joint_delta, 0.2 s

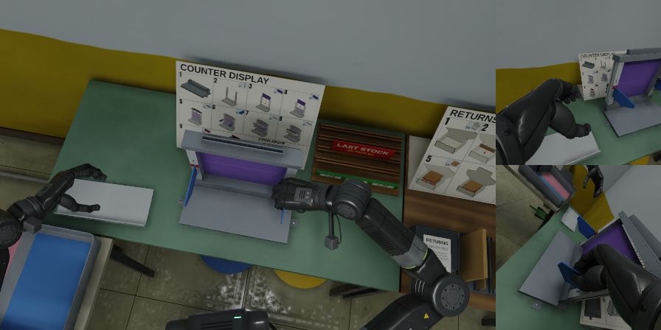R joints 114 58 -72 108 115 -67 -26, 504 -152 165, 14 13 -98, 24 96 16, 0, tips 15 41 124, 21 53 125, 4 54 125, -12 63 122, -27 65 109. L joints 128 83 -86 101 123 -56 18, 526 319 236, 9 -66 -75, -96 14 -24, 60, tips 15 -9 124, 21 -84 125, 4 -85 125, -12 -85 122, -28 -87 109. Torso joints 110. Base. Camera 224 -32 1163, 37 -2 -93, -2 -100 2

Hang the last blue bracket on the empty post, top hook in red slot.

R494503499505496506499500t502519492i498486493m500495497r500500500l500500499 L500500500500500500500501t500501500i500500500m500499500r500500500l500500500 B500500500
